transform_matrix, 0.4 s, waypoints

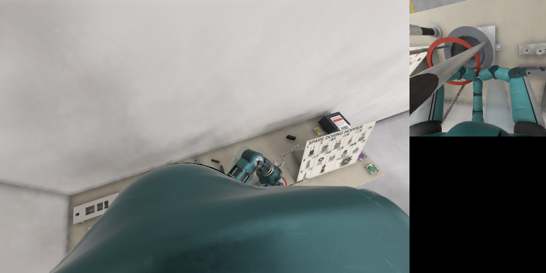R 143 -353 937, -14 -18 -97, 59 78 -23, 7, tips 0 -12 136, 10 6 136, -10 6 136. Base. Head -20 62. Camera 91 -22 1700, 44 -16 -88, -34 -94 0
matrix: -0.797 0.588 -0.139 0.143 0.604 0.776 -0.180 -0.353 0.002 -0.228 -0.974 0.937; gripper: 0.007; thumb: 0.000 -0.012 0.136; index: 0.010 0.006 0.136; middle: -0.010 0.006 0.136
base: 0.000 0.000 0.000
head: -0.349 1.081

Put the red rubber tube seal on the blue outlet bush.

matrix: -0.802 0.582 -0.134 0.144 0.597 0.781 -0.186 -0.352 -0.003 -0.229 -0.973 0.893; gripper: 0.000; thumb: 0.000 -0.009 0.134; index: 0.008 0.002 0.133; middle: -0.007 0.002 0.133
